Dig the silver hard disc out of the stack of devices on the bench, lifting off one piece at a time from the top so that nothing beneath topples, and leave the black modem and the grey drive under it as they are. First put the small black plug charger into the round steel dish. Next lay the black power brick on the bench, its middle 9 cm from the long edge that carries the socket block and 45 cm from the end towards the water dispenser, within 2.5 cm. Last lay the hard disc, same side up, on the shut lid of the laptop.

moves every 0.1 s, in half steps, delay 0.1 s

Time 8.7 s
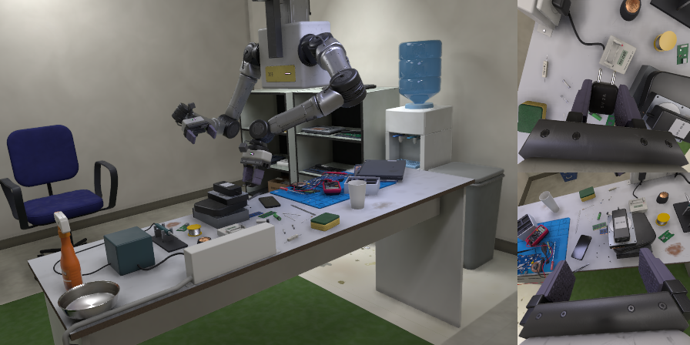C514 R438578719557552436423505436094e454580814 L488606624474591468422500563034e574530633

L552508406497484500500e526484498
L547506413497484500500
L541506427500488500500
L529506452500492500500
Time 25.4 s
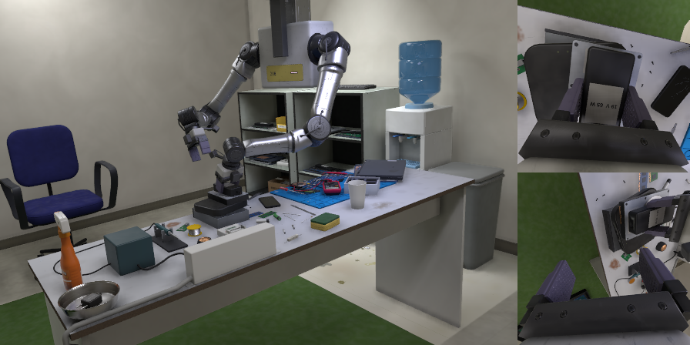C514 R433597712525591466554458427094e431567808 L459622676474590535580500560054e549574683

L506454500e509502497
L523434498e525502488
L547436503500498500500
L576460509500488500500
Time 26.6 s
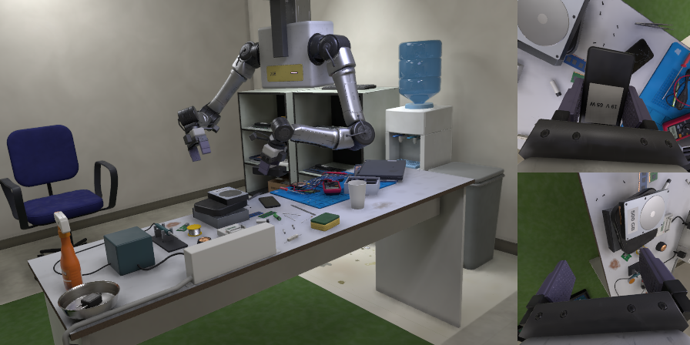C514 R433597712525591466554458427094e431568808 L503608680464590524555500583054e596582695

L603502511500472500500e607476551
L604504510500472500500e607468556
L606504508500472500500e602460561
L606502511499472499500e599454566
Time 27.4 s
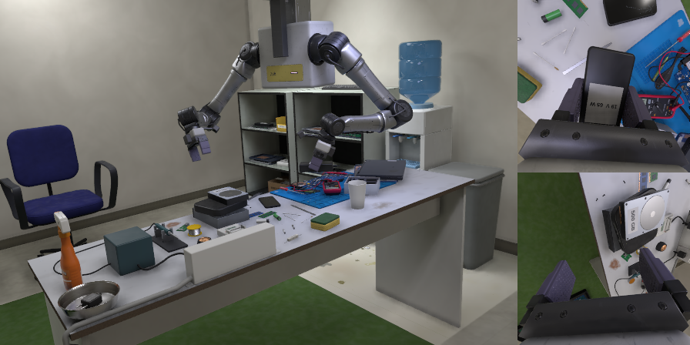C514 R433597712525591466554458427094e431568808 L549609684457590507515500599054e640566722

L606502511500472500500e556428581
L606502511500472500500e546428582
L607502510500472500500e535430582
L606504508499472499500e510448597
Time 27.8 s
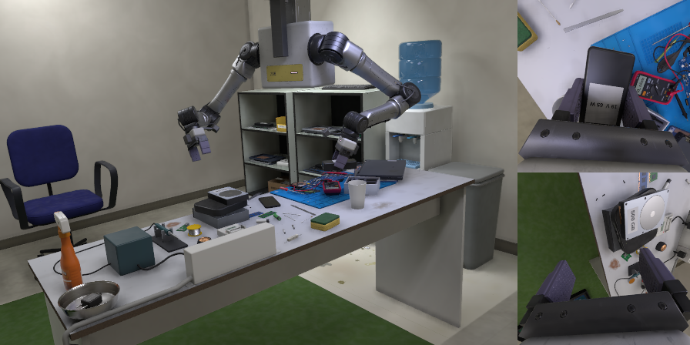C514 R433597712525591466554458427094e431568808 L572610687456590498494500600054e653550740

L606504508500472497500e481474615
L606506511501472499500e459492617
L603512511500472500500e444508607
L602524510500470500500e433524589
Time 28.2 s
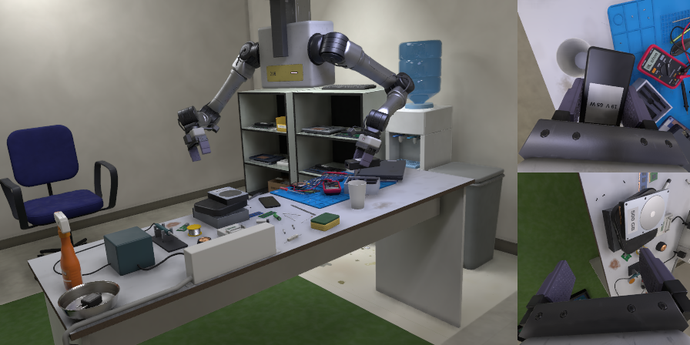C514 R433597712525591466554458427094e431567808 L596610689458590489473500596054e651543762

L596540509500470500500e421546568
L585560509500472500500e411564545
L566576507500472500500e413570521
L545588505500474500500e435560500
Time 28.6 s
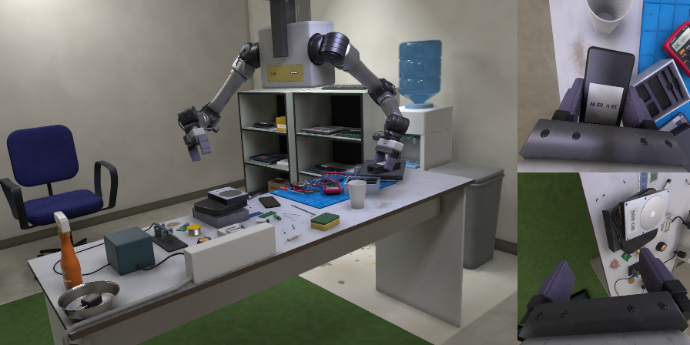C514 R433597712525591466554458427094e431568808 L617618691462590479453500588054e635551778

L530590500501476499500e457546488
L518576499501480499500
L507554499500486500500
L500526500500492500500
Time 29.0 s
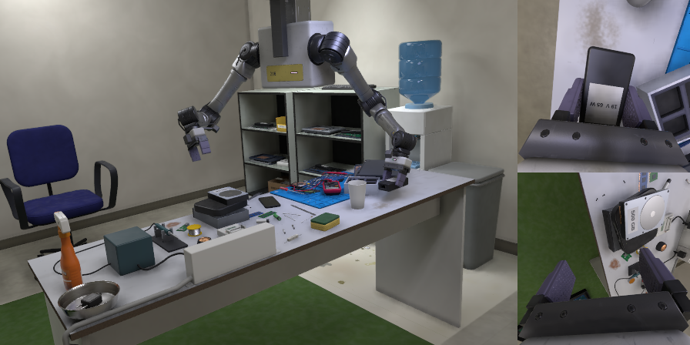C514 R433597712525591466554458427094e431567808 L625636691466590473437500578054e625561776

L499506499
hold
hold
hold
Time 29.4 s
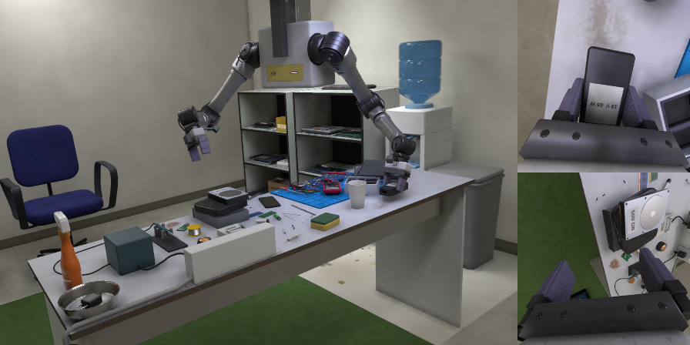C514 R433597712525591466554458427094e431567808 L626640691467590472435500576054e624562776

hold
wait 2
L500514500
L500528500
L500530500
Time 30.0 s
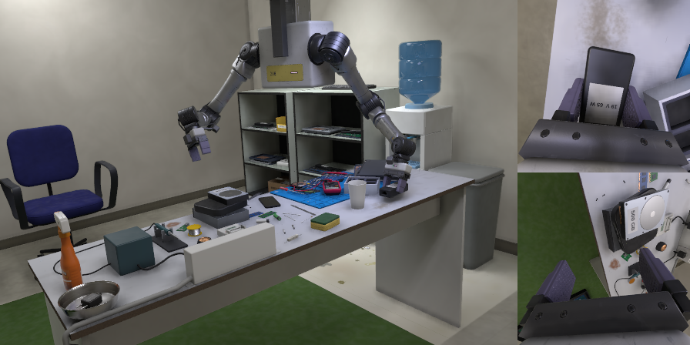C514 R433597712525591466554458427094e431567808 L626642691467590472435500576054e623563775

L500526500499500501515
L500514500
L500504500
hold
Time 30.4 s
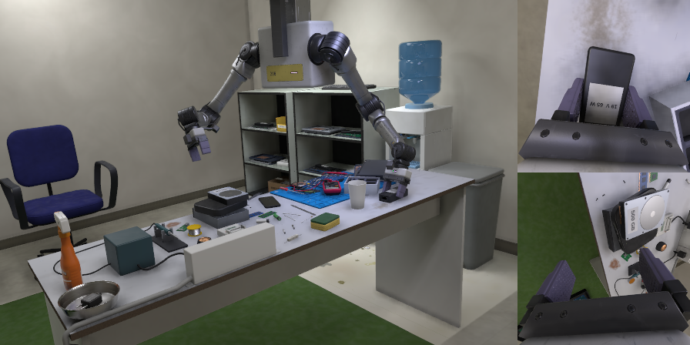C514 R433597712525591466554458427094e431567808 L625646691467590471435500576060e623565773

hold
hold
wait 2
L500474500
L499444499e506482519
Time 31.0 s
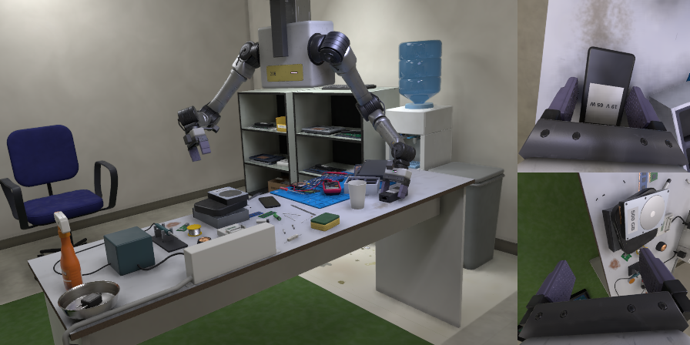C514 R433597712525591466554458427094e431567808 L625646691467590471435500576069e623565773

L496420496501502499500e510476523
L488406490504502499500e519472521
L479398486508502500500e526472511
L467400482511502500460
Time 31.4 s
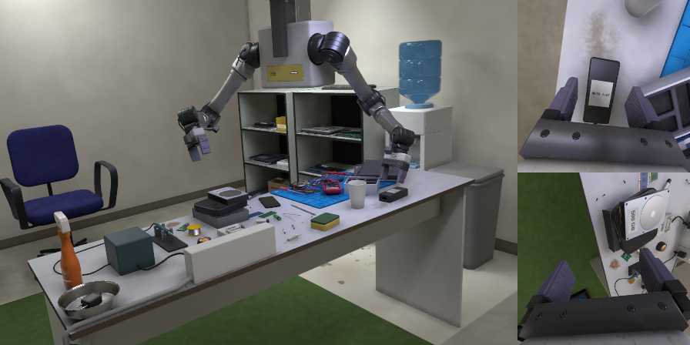C514 R433597712525591466554458427094e431568808 L624628690467591474436499577069e625560778

L443418477511502500460
L419440471510504499460
L401464469511504500500
L395482469513504499460e484550447
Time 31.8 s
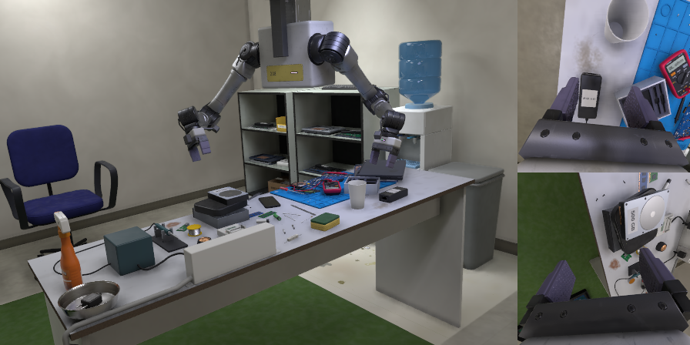C514 R433597712525591466554458427094e431568808 L610611685468593482437493578062e630558775

L392494472513502499460
L391500473513502499460
L391502473511504498460
L392504472511504498500e452556430
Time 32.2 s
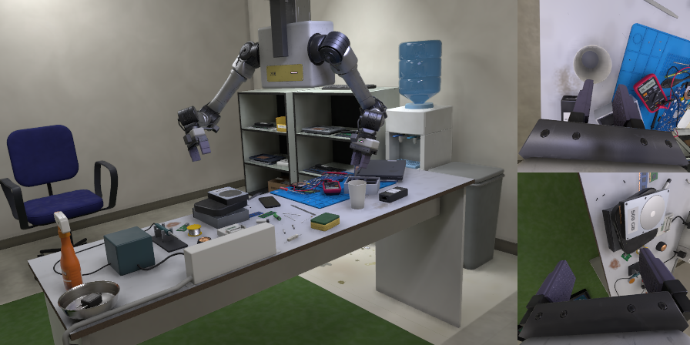C514 R433597712525591466554458427094e431568808 L586610679468595492439486578026e625569763

L392504472511504500500e446552427
R499500501500500500460 L391504473511504500500e474536413
R500500500500500500460 L392502475513504499500e500522394
R501500499500500500460 L396502473513504499500e503514380
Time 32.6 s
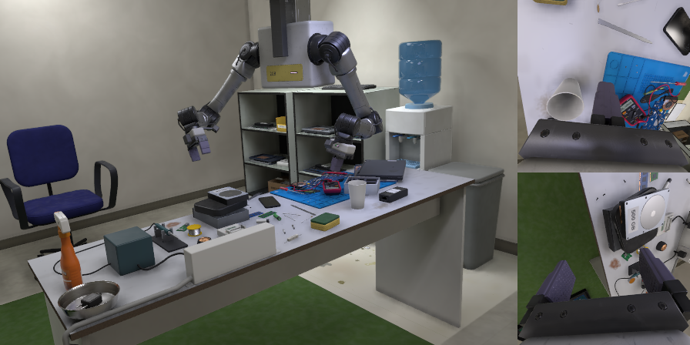C514 R433597712525591466554458427094e431567808 L562611673469595501441480578000e616580746

L393504473513502499500e493510375
R500500500500500500460 L392504475511502500500e476508377
R500500500500500500460 L392504475511504500500e456506388
R501502499500500500460 L392504475513504499500e439504399
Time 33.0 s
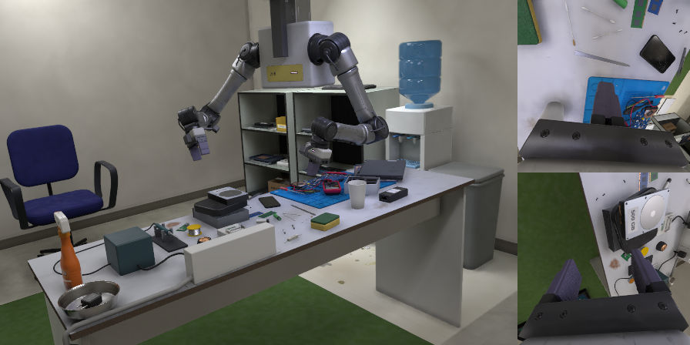C514 R433597712525591466554458427069e431568808 L539612667471595510442474578000e614583719

R506512489500500500460 L391502473513502499500e430500401
R515524478500500500460 L391502473511502500500e418502420
R522530468500500500460 L395502472511504500500e411498427
R522532468500500500462 L392504475513504499500e408490433
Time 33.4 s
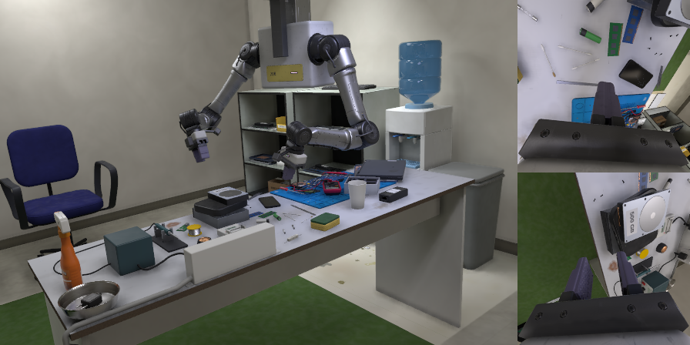C514 R435600708525591466554458427033e432569805 L516613661472594519444468576000e598583699

R521532467 L392504472513502499500
R521534467 L391502473511502500500
R522534468 L396502476511504500500
R524532470 L405502477510504499500
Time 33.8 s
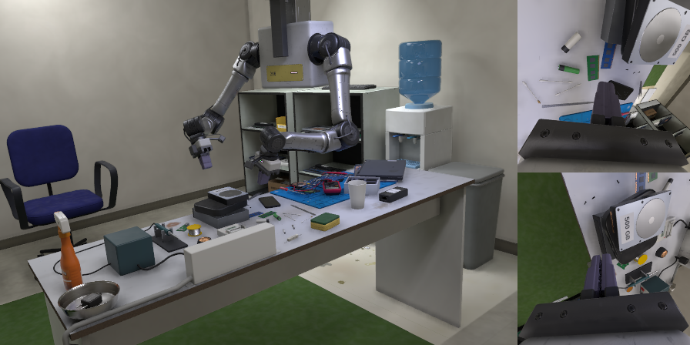C514 R440608701525591467554458427000e437571799 L492614655474592529445462574000e576581686

R520530471 L423502481507502499500
R516524477 L444500487506500500500e437482491
R510514488 L470500495
L490502498
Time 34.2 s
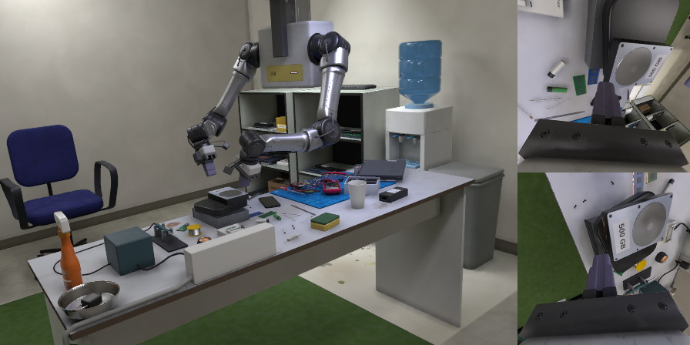C514 R444613695525591467554458427000e441573793 L477614652475590535446457573000e558575681

hold
hold
R503520494 L497518506
R509540489 L494540511
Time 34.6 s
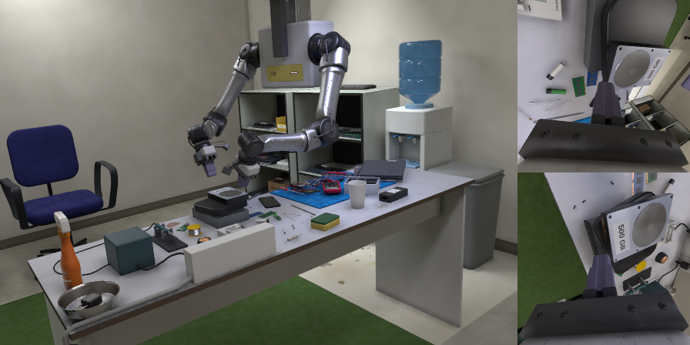C514 R444614695525591466554458427000e441573792 L476614652475591534446458573000e556575681

R515556484 L489556518
R515562481 L486560521
R516550479499500501500 L482548522
R515530481 L485530519499500501500
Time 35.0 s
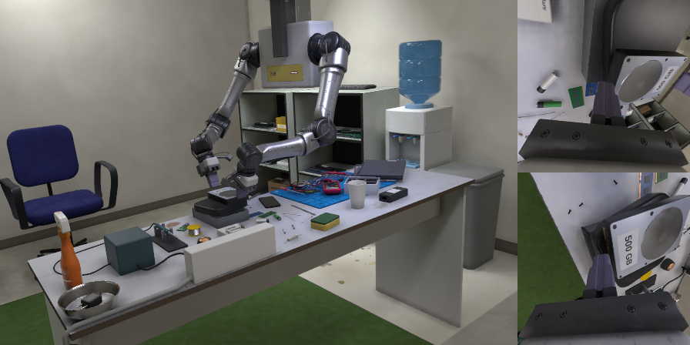C514 R447626691525591467554458427000e445575788 L474626656475590534446457573000e554576684

R509514489 L490514512
R503504494
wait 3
R507502493 L497502508
R509502489 L492502512
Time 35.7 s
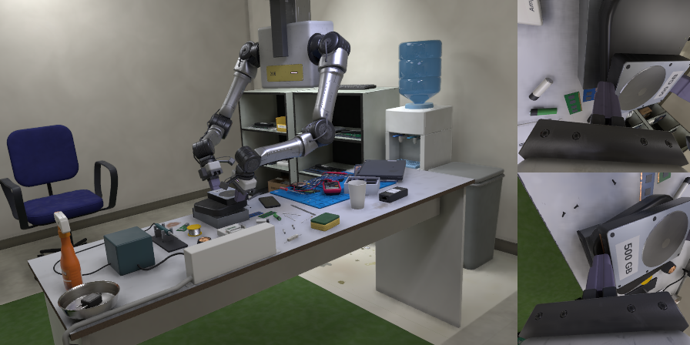C514 R448629689525591466554458427000e448576785 L472629657474591534446458573000e553576685

R512502486 L491502517
R513502485 L488502519
R516500485 L488498519
R516494485 L486494521
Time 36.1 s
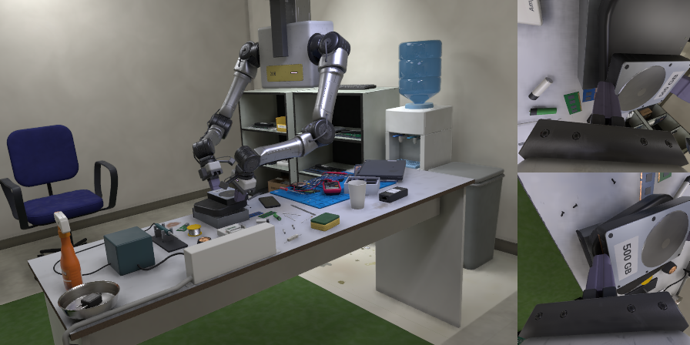C514 R448629689524591467554459427000e448576785 L472629657475591533446459573000e553576685

R516486485 L486486521506502503500
R516474482 L485476519
R516458479497500500500 L484468518505502506500
R515448481499500501500 L484462518507502507500
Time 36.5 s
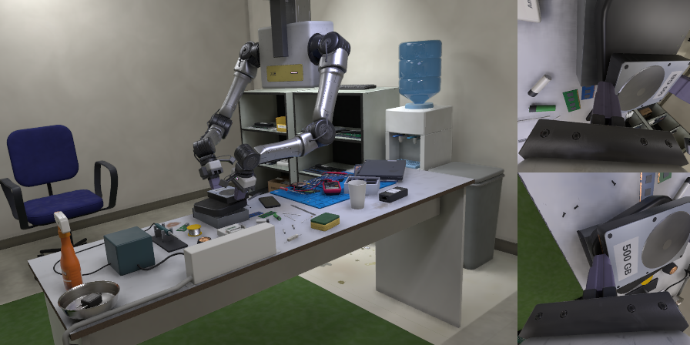C514 R449627689523592468554460426000e447575784 L472626658475591533445459573000e553576685

R515446481499498501500 L485460519508502509500
R516450482497498500500 L485460522508502509500
R518450481497498500500 L484462521508502509500
R519450482497500500500 L484462521510502507500
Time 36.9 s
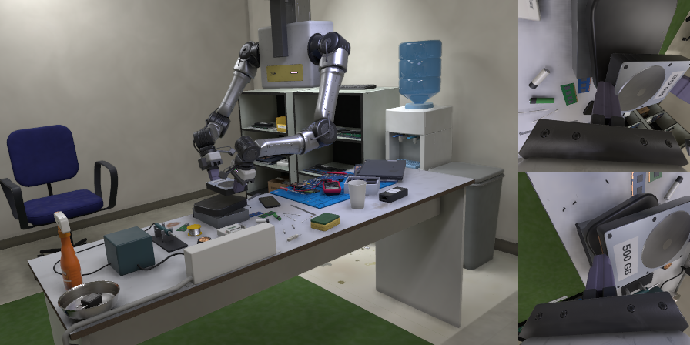C514 R449617689520594471556465425000e445574784 L472618658473590534447456573000e555576684

R518460481 L485466519
R516472482494498497500 L486474521
R516482482494498497500 L485486522505502506500
hold
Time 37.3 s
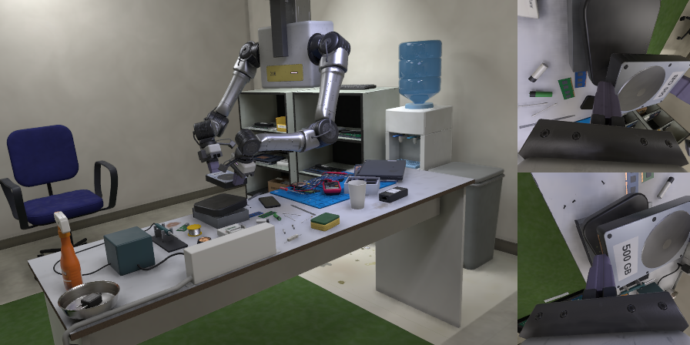C514 R449610689518594472556467424000e443572783 L472612658471589535447455572000e556576683

R518494484
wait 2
B501500502
B501500506
B500500511
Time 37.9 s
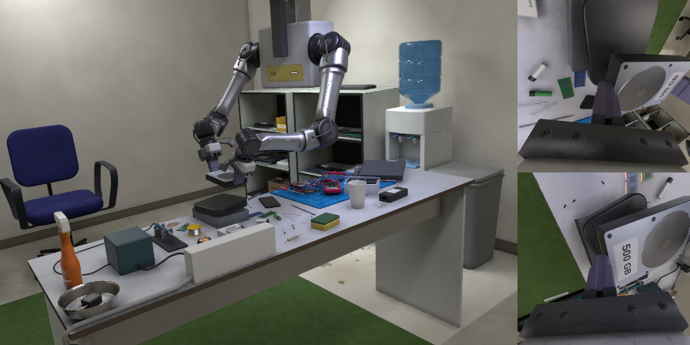C514 R449609689518594472556467424000e443572783 L472612658471589536447454572000e556576683

B500500516
B501500520
B501500524
B501500529
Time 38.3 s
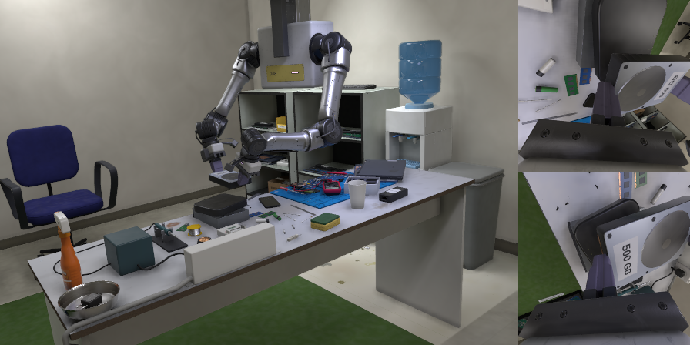C514 R453609684519594473560467427000e443572778 L478612654469589534444454569000e560576683

B501499533
R519496485 B502499537
L481496520505502506500 B502500541
L482496516 B503499545
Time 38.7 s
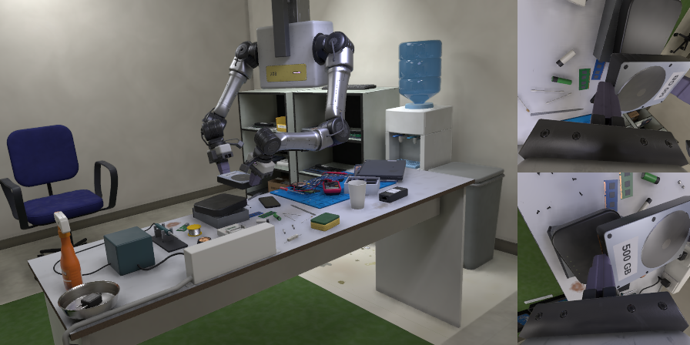C514 R461609676522594475567467433000e442572768 L489612649466589531438454563000e568576685

B503499549
B503499553
B503498556
B504498560
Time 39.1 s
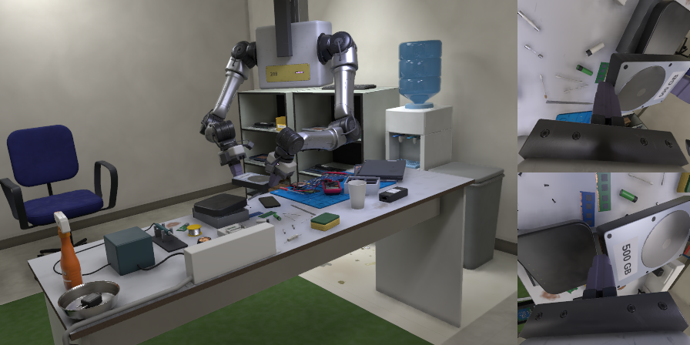C514 R476609664525594479576467444000e443572753 L507612641462589526429454553000e580576689

B504498563
B504497566
B505497568
B505496571
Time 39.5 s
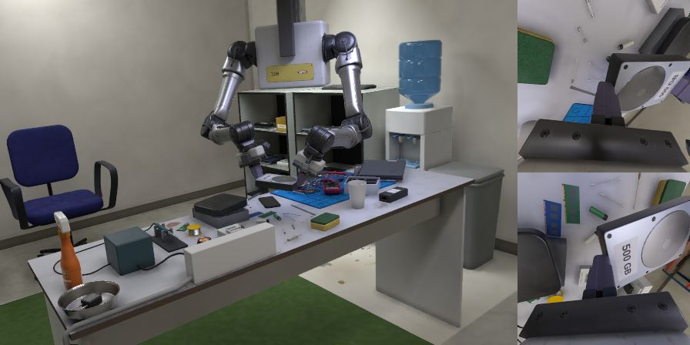C514 R496609653529594484585467459000e447572734 L531612636457589518420454539000e594576698

B505495574
B505495576
B505495578
B505494580
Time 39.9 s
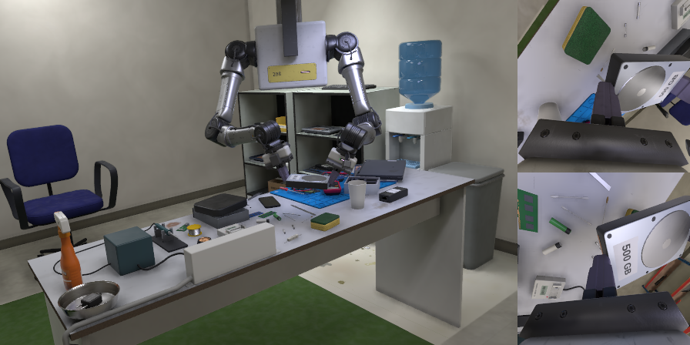C514 R521609645532594491592467479000e456572713 L559612636454589508414454520000e607576710

B505493582
B505492583
B505492585
B504491586
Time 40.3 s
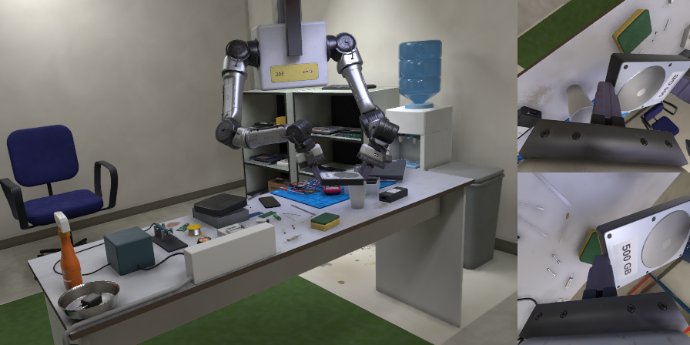C514 R550609643533594499594467502000e470572693 L589612644454589497411454498000e616576727

B503491586
B503491586
B503490587
B502490587
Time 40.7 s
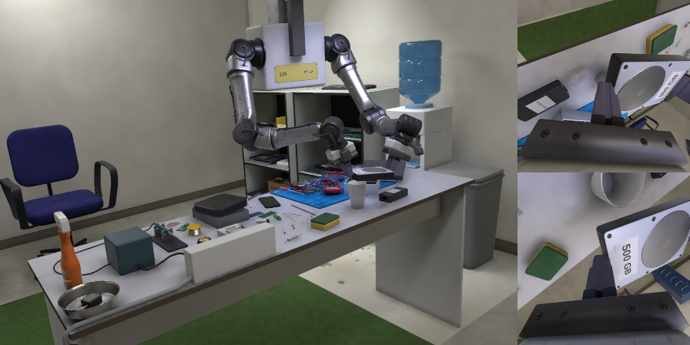C514 R579609649532594508591467527000e488572676 L616612660456589485415454475000e621576748

B501490587
B500490586
B500490585
B499491584
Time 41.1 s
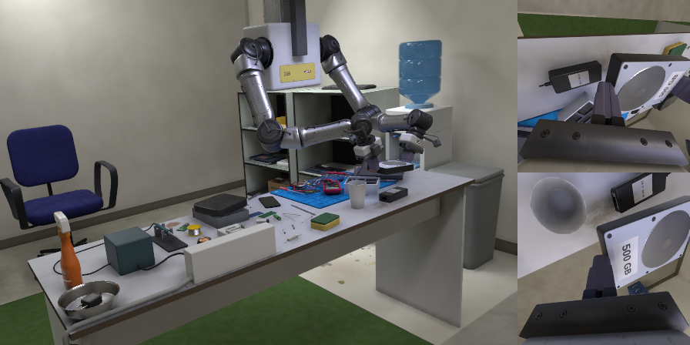C514 R604609663529594516580467549000e510572666 L637612684462589474424454454000e619576770

B498491584
B499492582
B498492580
B497493578
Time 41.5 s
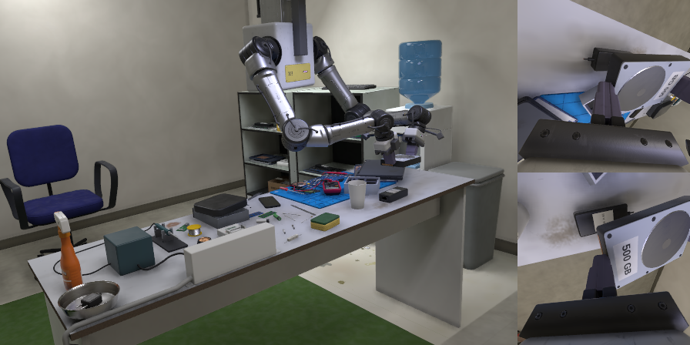C514 R624609684524594523565467568000e532572663 L650612713470589465438454436000e611576791

B497493577
B497494575
B497495572
B497495569
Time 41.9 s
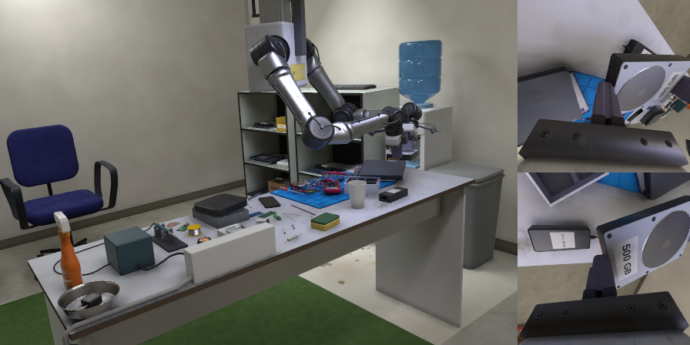C514 R636609708518594528548467582000e552572666 L656612742479589459455454424000e599576809

B497496566
B497496563
B497497560
B497498556
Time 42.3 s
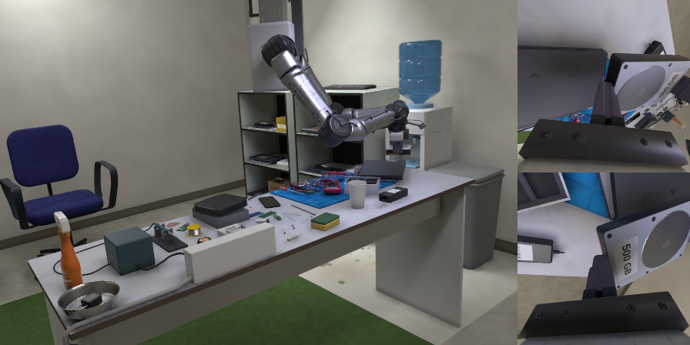C514 R643609734511594531528467590000e572572675 L654612771488589455473454416000e583576825

B498498553
B498498549
B498498545
B498499541
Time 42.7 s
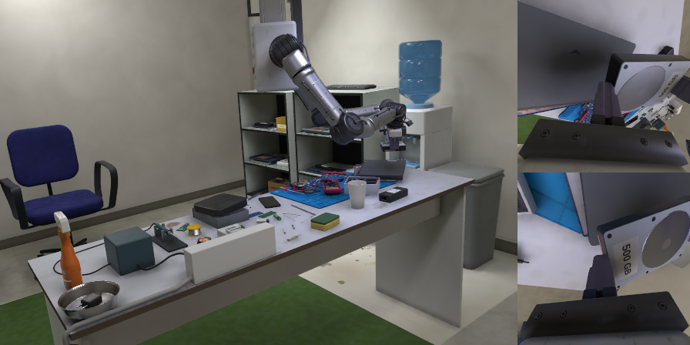C514 R644609751507594532515467593000e580572681 L650612789495589454485454413000e573576832

B498499538
B499499534
B499499529
B499500525
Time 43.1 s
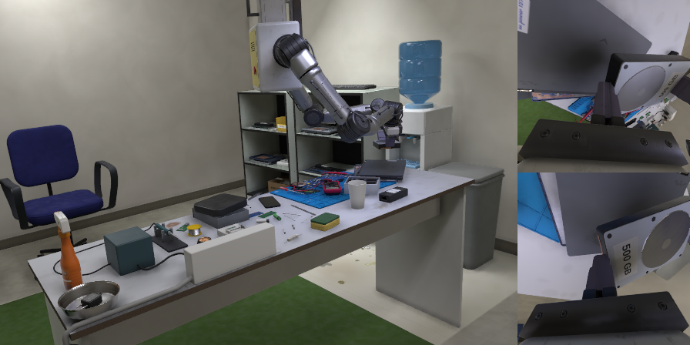C514 R643609765503594533504467594000e588572688 L644612804500589454496454411000e564576837

B499500520
B500499516
B500500511
B500500507
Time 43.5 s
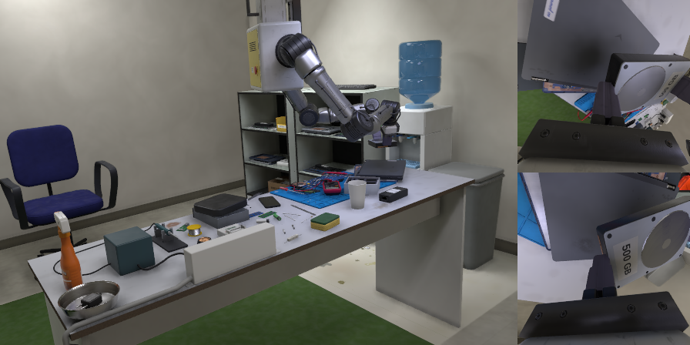C514 R642609773501594533498467594000e592572693 L641612812503589454501454411000e558576840

hold
hold
hold
hold
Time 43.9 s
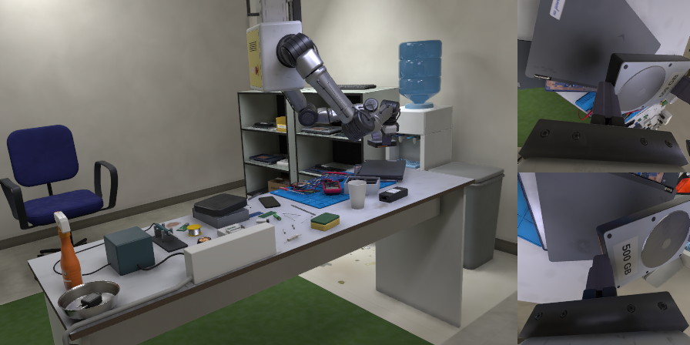C514 R642609774501594533497467594000e593572694 L640612813504589454502454411000e557576840

hold
hold
R501504501500500500500 L501504499500500500500
R501516507 L500516494
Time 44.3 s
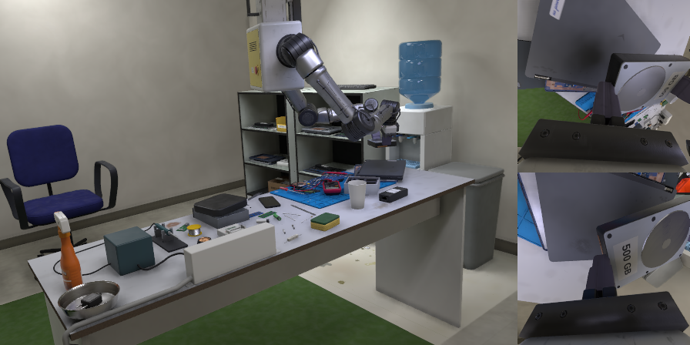C514 R642609774501594533497467594000e593572694 L640612813504589454502454411000e557576840

R499534514506500500500 L501528486501500501500
R496550520510500502500 L499540479501500501500
R496560520510500502500 L501552477501502501500
R496568523511500500500 L501560477503502500500
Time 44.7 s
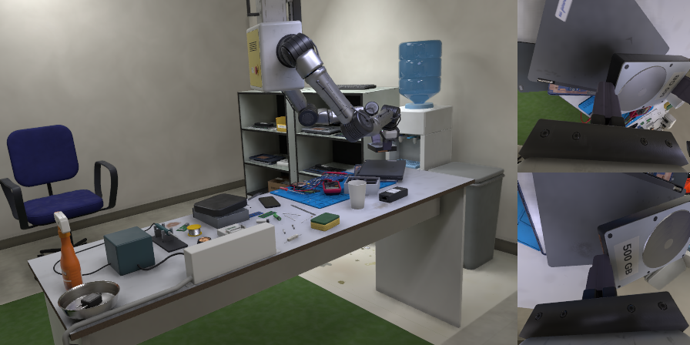C514 R642617774500594533498467594000e591573695 L640618813503590457504457410000e557576840

R496568523511500500500 L502562476503502500500
R496560523 L501560475
R498548524508500500500 L501552475
R499534525 L501538475
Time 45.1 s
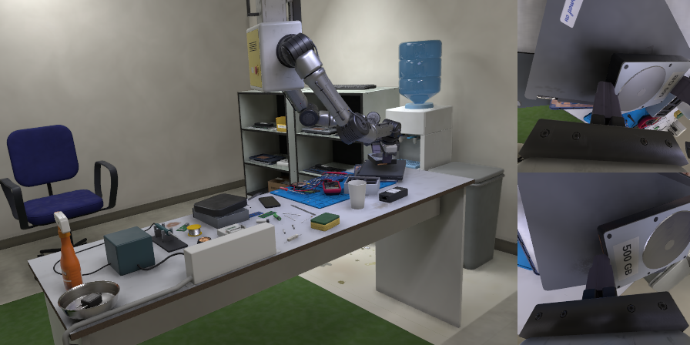C514 R642633774499593536498464593000e588576698 L640632813502592462504462408000e559576837

R498520527 L502524473
R498506527 L502512473
hold
hold
